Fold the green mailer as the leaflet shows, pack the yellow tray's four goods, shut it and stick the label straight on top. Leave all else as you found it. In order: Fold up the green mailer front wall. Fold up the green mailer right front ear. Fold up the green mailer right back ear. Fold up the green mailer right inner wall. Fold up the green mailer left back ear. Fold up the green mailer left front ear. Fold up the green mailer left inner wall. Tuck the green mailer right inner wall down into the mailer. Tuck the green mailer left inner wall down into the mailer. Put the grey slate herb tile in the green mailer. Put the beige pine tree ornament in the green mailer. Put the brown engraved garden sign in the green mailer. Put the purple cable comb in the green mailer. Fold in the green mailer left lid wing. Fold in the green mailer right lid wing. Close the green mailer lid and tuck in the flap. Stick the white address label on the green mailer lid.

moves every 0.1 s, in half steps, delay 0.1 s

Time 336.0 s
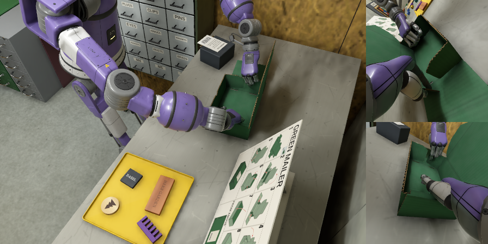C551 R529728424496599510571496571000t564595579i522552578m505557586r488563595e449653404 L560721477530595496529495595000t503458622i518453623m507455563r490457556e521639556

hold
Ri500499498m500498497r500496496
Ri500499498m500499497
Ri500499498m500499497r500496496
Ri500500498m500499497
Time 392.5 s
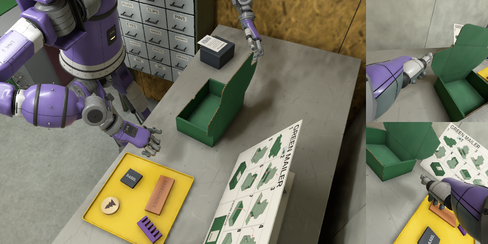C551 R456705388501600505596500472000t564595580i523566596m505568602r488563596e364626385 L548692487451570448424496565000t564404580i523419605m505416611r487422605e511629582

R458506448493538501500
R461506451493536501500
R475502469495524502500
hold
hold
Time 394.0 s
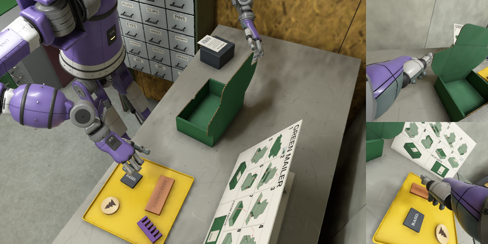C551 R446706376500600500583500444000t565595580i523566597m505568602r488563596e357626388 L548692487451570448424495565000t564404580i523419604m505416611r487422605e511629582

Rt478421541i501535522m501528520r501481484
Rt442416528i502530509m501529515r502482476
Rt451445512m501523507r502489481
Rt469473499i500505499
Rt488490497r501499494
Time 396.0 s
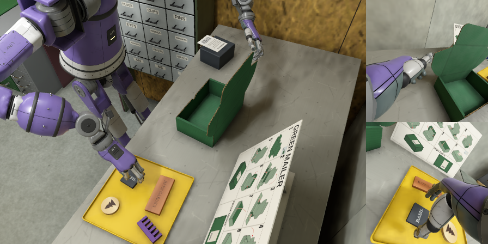C551 R446717375500600500582501443078t515499624i523591625m506592625r490540566e363627385 L548692487451570448424495565000t564404580i523419605m505416611r487422605e511629582

R502544501t500502500i501500500m500499500r500500499
R500528500i500501500r500501500
R500510500r500500501
hold
Rt499503500i500497500m500497500
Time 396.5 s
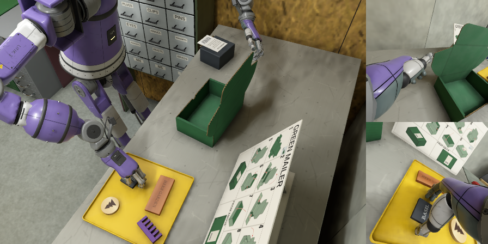C551 R446725374500600500582501442073t516503625i524591625m506591625r490541566e368629383 L548692487451570448424495565000t564404580i523419604m505416611r487422605e511629582

Rt499508500i500491500m500491500
Rt500512500i500488500m500488500
Rt500511500i500488500m500488500
Rt500510500i500495500m500495500
Rt500499500i500500499m500499500
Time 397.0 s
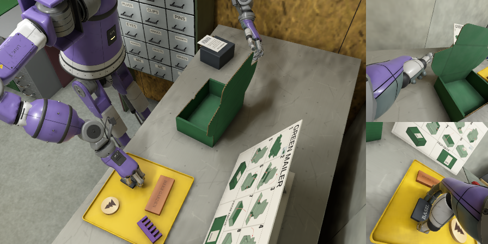C551 R446725374500600500582501443052t515512625i523580626m506580626r490540566e368629383 L548692487451570448424495565000t564404580i523419604m505416611r487422605e511629582

Rt501505500i500498500m500497499r500500498
Rt501511498i500495499m500494498r500500497
R500496500t501515498i500493499m500493498r500500497
R500476500r500500497
R500452500t500515498i499492499m500491498r500500497
R498430499r500500497
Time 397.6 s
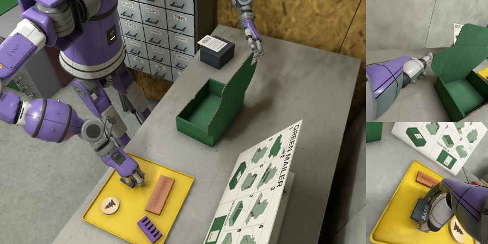C551 R446723374500600500582501443050t515513624i524578625m506579625r490540563e367628384 L548692487451570448424495565000t564404580i523419605m505416611r487422605e511629582

R500426500r500500497
R500450500
R500482500500500500500t501515498r500501497
hold
hold
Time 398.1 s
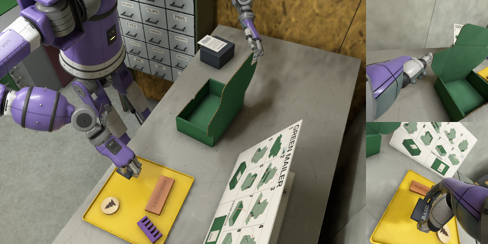C551 R446710374500600500582500443050t515513624i524578625m507578625r490541558e359626387 L548692487451570448424495565000t564404580i523419605m505416611r487422605e511629582

R538488522500496500500r500501499
R577478544500492500500
R597472553500490500500
R599470554500488500500r500501499
R593470556500488500500
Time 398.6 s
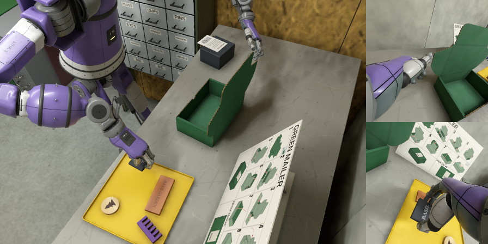C551 R458706381500600500584500446050t515513624i524578625m507578625r490542556e370627382 L548692487451570448424495565000t564404580i523419605m505416611r487422605e511629582

R591474557500490500500
R591478561500490500500e602494483
R588480567498490499500
R583484573498492499500
R577490577501494498500
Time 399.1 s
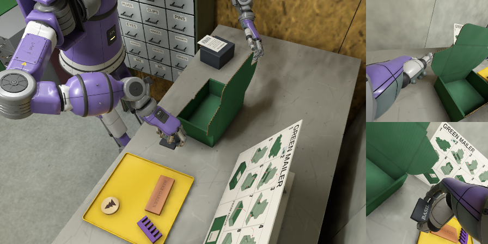C551 R483700397499600500589500455050t515513624i524578625m507578625r490543556e396627377 L548692487451570448424495565000t564404580i523419605m505416611r487422605e511629582

R573494582501494498500e605504515
R568498586e606504524
R569500591500496500500e606508533
R564502591e599512539
R562504590500496500500e596512544
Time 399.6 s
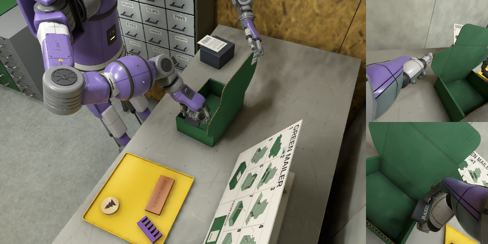C551 R502698419500600500591500459050t515513624i524578625m507578625r490543556e424628382 L548692487451570448424496565000t564404580i523419604m505416611r487422605e511629581

R564502591e595512552
R565500589501496498500e589512560
R566502592e584512567
R560516585500496500500e574518569
R557532579e564528571
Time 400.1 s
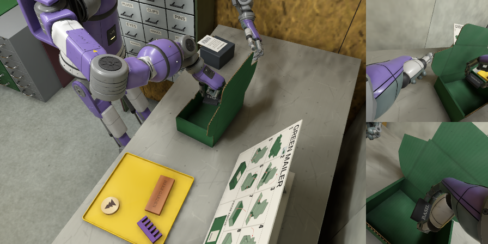C551 R519699442500600500592500461050t515513624i524578625m507578625r490543556e448632396 L548692487451570448424495565000t564404580i523419604m505416611r487422605e511629581

R538562552e540544556
R520588524e518554537
R505588502e503552521
R502570496e496540514
R499554497e495530511
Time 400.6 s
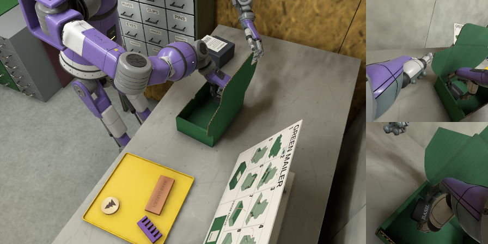C551 R528716454499600500593501462050t515513624i524578625m507578625r490543556e458643409 L548692487451570448424495565000t564404580i523419604m505416611r487422605e511629582

R498544499t501512499i500495500m499494499
R498524499t500504500i500498500m500498500
Rt500499500i500501500m500501500
Rt500499500i500501500
Rt500498500i500502500m500502500
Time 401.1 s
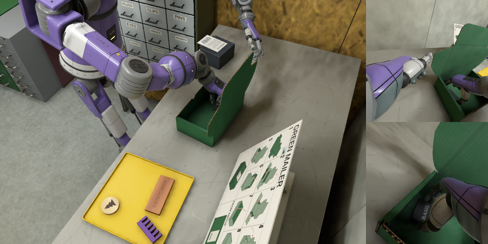C551 R528725454500600500593500462052t515512624i524579625m506579626r490543556e457648411 L548692487451570448424495565000t564404580i523419605m505416611r487422605e511629581

R500500500t500498500i500502500m500502500
Rt500496500i500505500m500505500r500499502
Rt500498500r500499505
Rr500499505
Rr500499506
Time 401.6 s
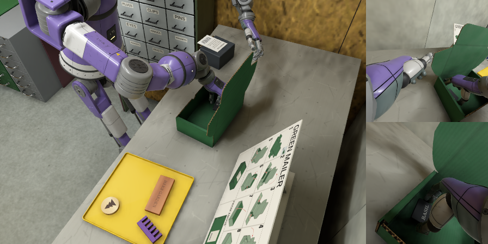C551 R528725454500600500593500462061t515508624i524584625m506584625r490542558e457648411 L548692487451570448424495565000t564404580i523419605m505416611r487422605e511629581

Rr500499505
Rr500499504
hold
hold
R500470500r500500501
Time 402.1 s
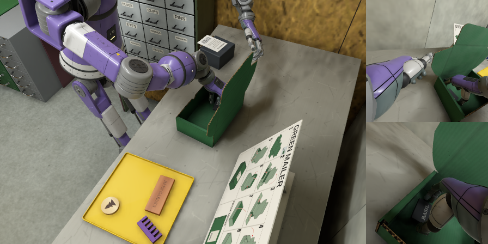C551 R528725454500600500593500462062t515508624i524585625m506585625r490540565e457648411 L548692487451570448424495565000t564404580i523419604m505416611r487422605e511629581

R500438500
R499410497e502446477
R493402492e499438473
R475414469e478444457
R457438441500504500500e455458440
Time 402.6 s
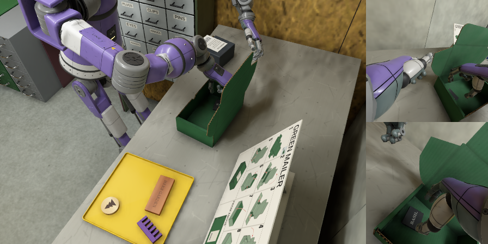C551 R527706453500600500593500462062t515508624i524585625m506585625r490540566e457638407 L548692487451570448424495565000t564404580i523419605m505416611r487422605e511629581

R443466419500506500500e437472432
R435488411499506502500e424484430
R433496406499504502500e414486434
R434498408501504503500e408488441
R435496407502506501500e403486447
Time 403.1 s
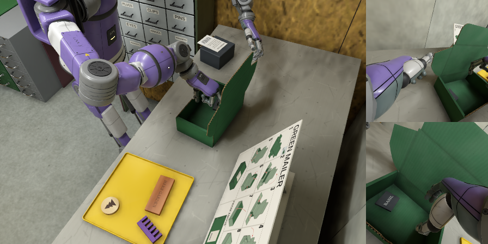C551 R511699431500600500591500459062t515508624i524585625m506585625r490540566e440631390 L548692487451570448424495565000t564404580i523419604m505416611r487422605e511629581

R433498406500506500500e400488454
R434498408500506500500e398488462
R431500409499506502500e397488471
R429500410499506502500e394488478
R427502414500506500500t500498500i500503500m500503500e393494489
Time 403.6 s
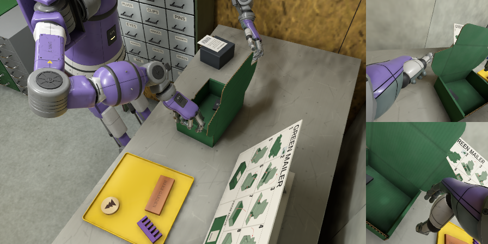C551 R493699407500600500589500454062t515508624i524585625m506585625r490540566e413628378 L548692487451570448424496565000t564404580i523419604m505416611r487422605e511629582

R424506415500508500500t500494500i500507500m500507500e392496495
R421508418500510500500e395496503
R418510421499512502500e399496509
R418508425500512500500
R417512427500512500500
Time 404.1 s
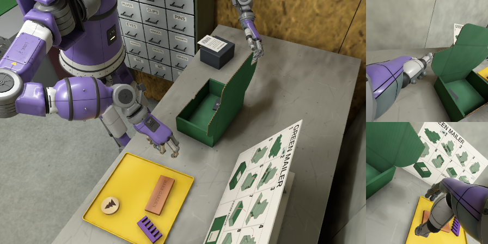C551 R472700385500600500584500446074t515502624i524591625m507592625r490540566e385626378 L548692487451570448424496565000t564404580i523419604m505416611r487422605e511629581

R414514428499512502500
R412512427499512502500
R413512425500514500500
R416512429500514500500
R415512426500512500500
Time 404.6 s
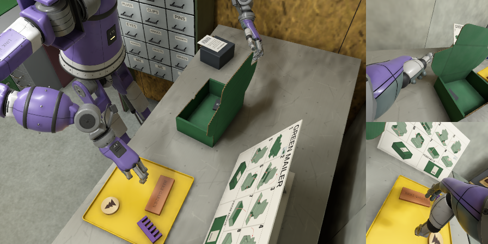C551 R449704366500600500578500437074t515502624i524591625m507592625r490540566e362626385 L548692487451570448424496565000t564404580i523419604m505416611r487422605e511629581

R414512428500512500500e449500530
R419512432500512500500e459502527
R449508457
R481504483
R499500497
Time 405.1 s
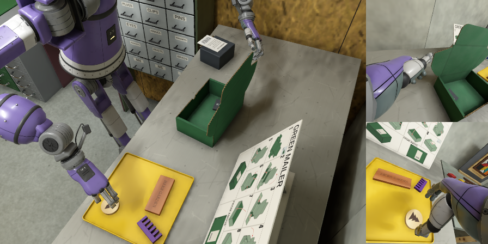C551 R431706351500600500572500431074t515502624i524591625m506592625r490540566e351625393 L548692487451570448424496565000t564404580i523419604m505416611r487422605e511629581

hold
hold
hold
R502534496
R502566495
R502572496
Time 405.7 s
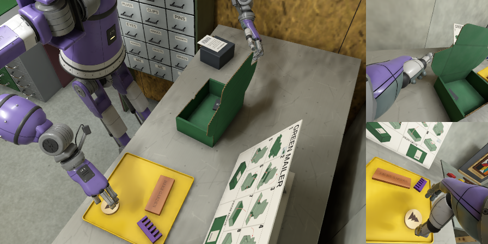C551 R431708350500600500572500431075t515502624i524592625m506592625r490540566e352625392 L548692487451570448424496565000t564404580i523419605m505416611r487422605e511629581

R502556496
R501546498
R500540500
R499524502
hold
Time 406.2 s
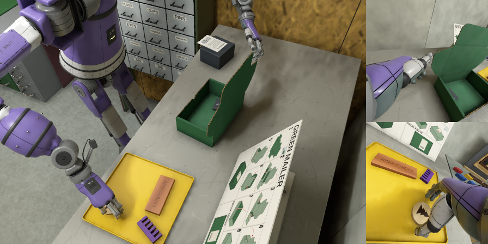C551 R431724350500600500572500431075t515502624i524592625m506592625r490540566e360627387 L548692487451570448424495565000t564404580i523419605m505416611r487422605e511629581

hold
R500500500t500503500i500496500m500497500
Rt500508500i500491500m500492500
Rt500512500i500487500m500488500
Rt500511500i500488500m500488500
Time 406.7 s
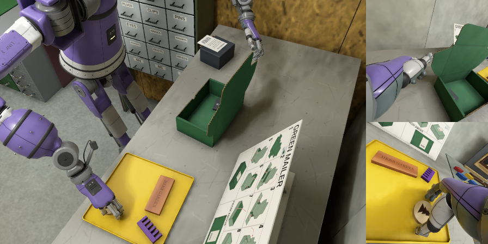C551 R431725350500600500572500431067t515505624i524587625m506588625r490540566e361627386 L548692487451570448424495565000t564404580i523419604m505416611r487422605e511629581

Rt500509500i500495500m500495500
Rt500498500i500501500m500498500
Rt500504500i499498500r500500499
Rt501510499i499494500m500495499r500500497
R500496500t501515498i499492499m500493498
R500478500r500500497
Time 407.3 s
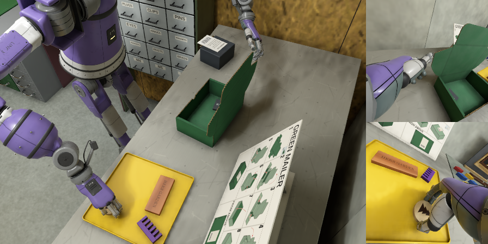C551 R431725350500600500572500431052t515512625i524579626m506579626r490540565e361627386 L548692487451570448424495565000t564404580i523419605m505416611r487422605e511629581

R500456500t501515498i500491499m500492498r500500497
R500434500500502500500r500500497
R500424500r500500497
R500448500r500501497
R500482500
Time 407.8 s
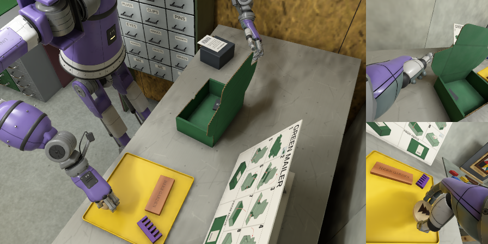C551 R431712350500600500572500430050t515513624i524578625m507578625r490540560e354625390 L548692487451570448424496565000t564404580i523419605m505416611r487422605e511629581

Rr500501498
hold
R506498505500498500500r500501498
R535492529500494500500
R565486556500492500500
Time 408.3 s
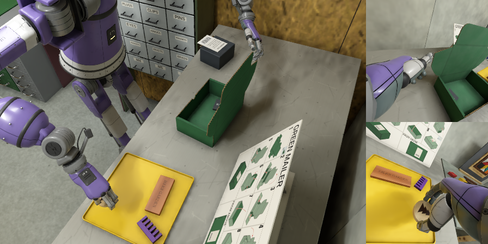C551 R432710350500600500572500431050t515513624i524578625m507578625r490542557e353625391 L548692487451570448424495565000t564404580i523419605m505416611r487422605e511629581

R582482570500490500500
R583482573500488500500
R583482573500488500500
R581482572500488500500
R583482573500488500500
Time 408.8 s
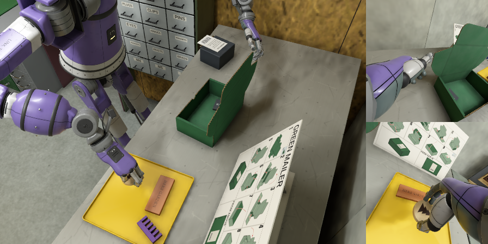C551 R451705367500600500578500437050t515513624i524578625m507578625r490542556e363626385 L548692487451570448424495565000t564404580i523419605m505416611r487422605e511629581

R581482572500488500500
R582482575502488501500
R581482574502488501500
R581484577500488500500e593502483
R579488578500488500500e600498488
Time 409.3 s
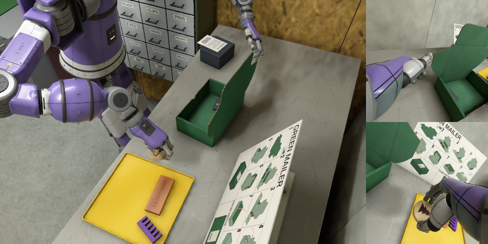C551 R473700386500600500584501446050t515513624i524578625m507578625r490542556e383628378 L548692487451570448424495565000t564404580i523419605m505416611r487422605e511629581

R576490579500488500500e603500496
R573492582500492500500e601504504
R571494585501494498500e603510514
R568500586501494498500e603510520
R564502586500494500500e602510527
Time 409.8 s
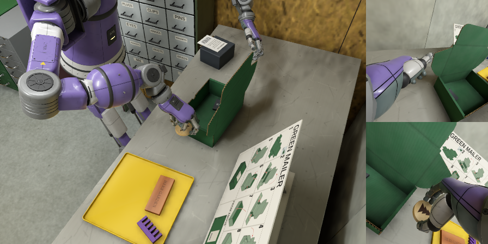C551 R493698407500600500589500454050t515513624i524578625m507578625r490542556e411628378 L548692487451570448424496565000t564404580i523419605m505416611r487422605e511629582

R563502588500494500500e601512535
R566502592e599512543
R565502589501496498500e593512551
R563502588498494499500e587512555
R563504588500494500500e584512562
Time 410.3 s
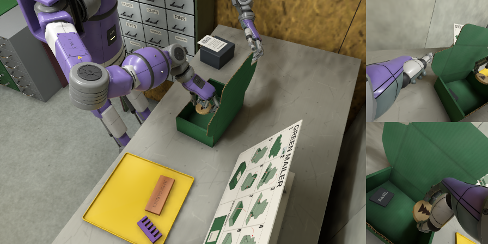C551 R511699431500600500591500458050t515513624i524578625m507578625r490542556e437631388 L548692487451570448424495565000t564404580i523419604m505416611r487422605e511629582

R563508588501494498500e578516566
R559516582501494498500e568518568
R546550563e550536560
R528578535e528548546
R511584514
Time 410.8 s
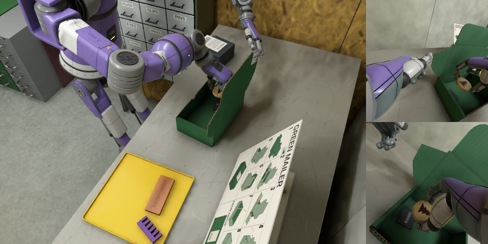C551 R527703452499600500592501462050t515513624i524578625m507578625r490542556e456636405 L548692487451570448424496565000t564404580i523419605m505416611r487422605e511629581

R504570502
R499554497
R498544499t501512499i499494499m500495499
R500524500t500504500i500498500m500498500
Rt500499500i500501500m500501500
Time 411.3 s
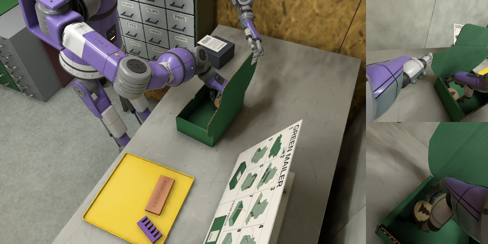C551 R528721454500600500593500462050t515513624i524578625m507578625r490542556e457647410 L548692487451570448424496565000t564404580i523419604m505416611r487422605e511629581

Rt500499500i500501500m500501500
Rt500499500i500502500m500502500
Rt500498500i500502500m500502500
Rt500496500i500504500m500504500
Rt500498500i500505500m500504500r500499503
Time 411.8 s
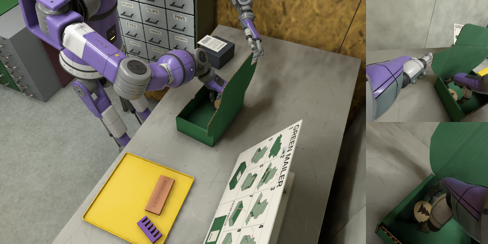C551 R528722454500600500593500462056t515510625i525581626m507581625r490542556e457648410 L548692487451570448424495565000t564404580i523419604m505416611r487422605e511629581

Rr500498506
Ri499501500r500498507
Rr500499506
Rr500500504
hold
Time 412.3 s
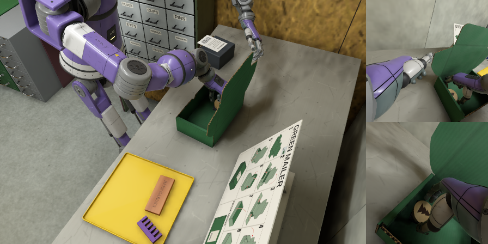C551 R528722454500600500593500462061t515508624i524585626m507585625r490540564e457648410 L548692487451570448424495565000t564404580i523419605m505416611r487422605e511629581

hold
R500474500r500500501e504480495
R498444499e504462486
R497418497e502450481
R491412491
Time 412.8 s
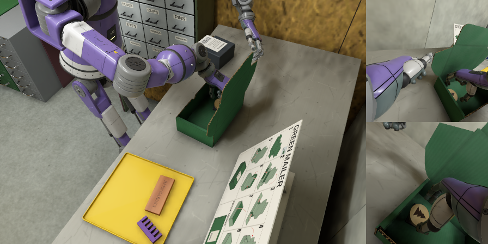C551 R528714454500600500593500462061t515508625i524585626m507585625r490540566e457644409 L548692487451570448424496565000t564404580i523419604m505416611r487422605e511629581

R476424467
R456450443
R442476421e435474431
R438490415e425478433
R437498412e416484438
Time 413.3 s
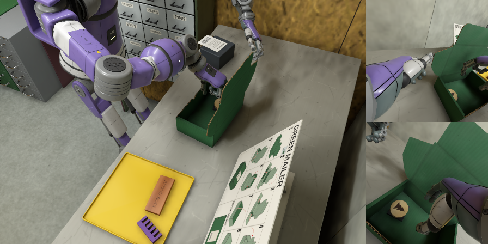C551 R518700441500600500593500462061t515509625i524585626m507585625r490540566e448634396 L548692487451570448424495565000t564404580i523419605m505416611r487422605e511629581

R439496413e411486444
R438498415e409488450
R436498414499500502500e404488456
R439498413e402486464
R440498411e399484471
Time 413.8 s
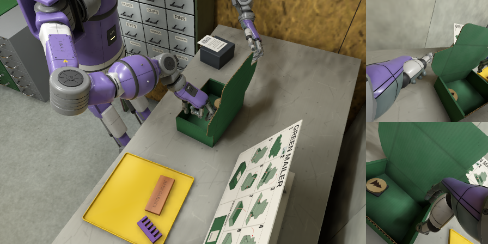C551 R501699418500600500593500462061t515509625i524585626m507585625r490540566e424630382 L548692487451570448424495565000t564404580i523419604m505416611r487422605e511629581

R440502411e400488479
R443504413t500497500i500503500m500503500e406488485
R447506410500498500500t500495500i500505500m500505500
R450508407t500496500
R452514403
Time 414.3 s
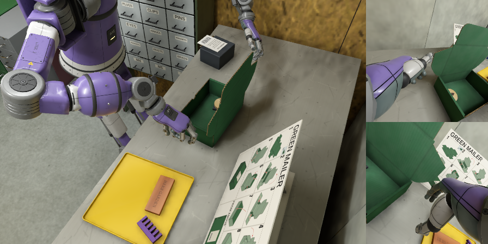C551 R486700394500600500593500463068t515505625i524588626m507588625r490540566e399627377 L548692487451570448424495565000t564404580i523419604m505416611r487422605e511629581

R454518402
R458518404
R462520406
R462520401
R464518406e483494503
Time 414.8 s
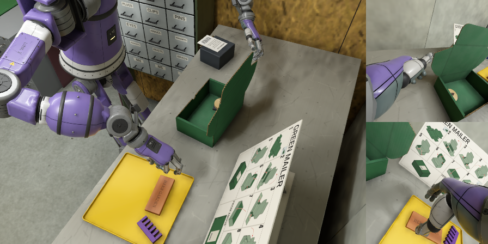C551 R475705369500600500593500463070t515504625i524589626m507589625r490540566e383627378 L548692487451570448424495565000t564404580i523419604m505416611r487422605e511629582

R476510441
hold
hold
hold
R502534496
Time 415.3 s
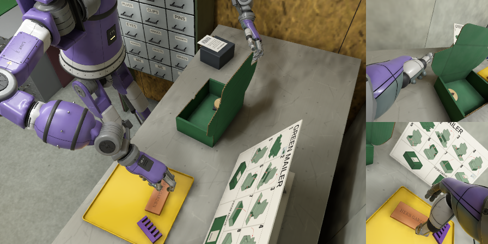C551 R470706359500600500593500463070t515504625i524589626m507589625r490540566e381626379 L548692487451570448424495565000t564404580i523419604m505416611r487422605e511629581

R501566494500502500500
R502572496
R501554498
R500546500
R498540499
